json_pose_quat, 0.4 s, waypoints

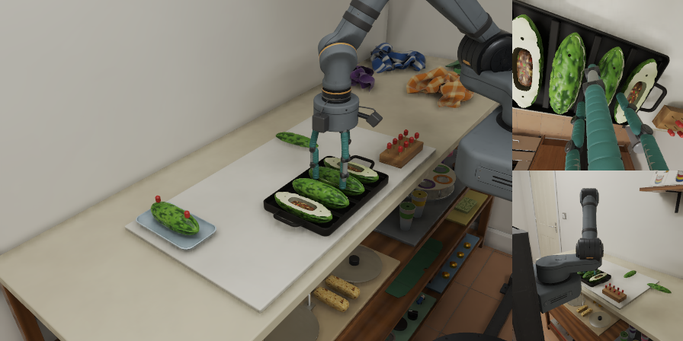R 418 200 62, 0 0 -100, 88 -47 0, 72. Base. Camera -146 1034 671, 61 -61 -51, -73 -68 -6
{"arm": {"position": [0.418, 0.200, 0.062], "rotation": [0.003, 0.858, 0.513, 0.001], "gripper": 0.072}, "base": [0.000, 0.000, 0.000]}

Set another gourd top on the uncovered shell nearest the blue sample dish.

{"arm": {"position": [0.418, 0.200, 0.068], "rotation": [0.000, 0.858, 0.514, -0.001], "gripper": 0.078}, "base": [0.000, 0.001, 0.000]}
